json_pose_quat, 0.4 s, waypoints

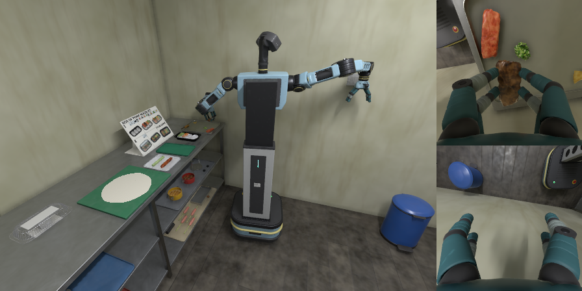R 215 -671 1133, 0 0 -100, 0 100 0, 112, tips 19 -66 131, 19 66 131, -19 66 131, -19 -66 131. L 391 479 893, 3 5 -100, 33 94 6, 29, tips 19 22 131, 19 -23 131, -19 -23 131, -19 23 131. Base. Camera -1449 -35 1576, 87 21 -45, 21 -98 -5
{"right": {"position": [0.215, -0.671, 1.133], "rotation": [0.001, 0.000, -1.000, -0.001], "gripper": 0.112, "thumb": [0.019, -0.066, 0.131], "index": [0.019, 0.066, 0.131], "middle": [-0.019, 0.066, 0.131], "ring": [-0.019, -0.066, 0.131]}, "left": {"position": [0.391, 0.479, 0.893], "rotation": [0.011, 0.169, 0.985, 0.028], "gripper": 0.029, "thumb": [0.019, 0.022, 0.131], "index": [0.019, -0.023, 0.131], "middle": [-0.019, -0.023, 0.131], "ring": [-0.019, 0.023, 0.131]}, "base": [0.000, 0.000, 0.000]}

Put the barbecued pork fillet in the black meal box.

{"right": {"rotation": [0.000, 0.000, -1.000, 0.000]}, "left": {"position": [0.282, 0.527, 0.898], "rotation": [0.012, 0.133, 0.989, 0.066], "gripper": 0.014, "thumb": [0.019, 0.014, 0.129], "index": [0.019, -0.010, 0.126], "middle": [-0.019, -0.010, 0.127], "ring": [-0.019, 0.009, 0.127]}}
